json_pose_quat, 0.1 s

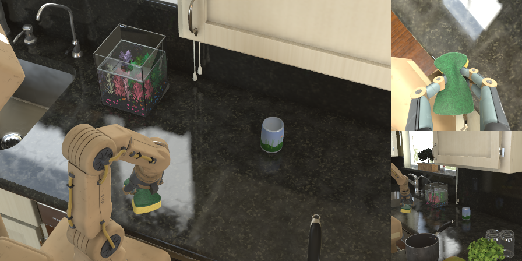R 290 26 1030, 26 34 -91, 79 -61 0, 15, tips 0 -18 120, 10 11 122, -10 12 122. Camera -557 -510 2223, 64 29 -71, 40 -91 -2
{"arm": {"position": [0.290, 0.026, 1.030], "rotation": [0.098, -0.876, -0.430, -0.195], "gripper": 0.015, "thumb": [0.000, -0.018, 0.120], "index": [0.010, 0.011, 0.122], "middle": [-0.010, 0.012, 0.122]}}

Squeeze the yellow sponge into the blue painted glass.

{"arm": {"position": [0.290, 0.026, 1.031], "gripper": 0.000, "thumb": [0.000, 0.005, 0.109], "index": [0.010, -0.008, 0.113], "middle": [-0.010, -0.007, 0.113]}}
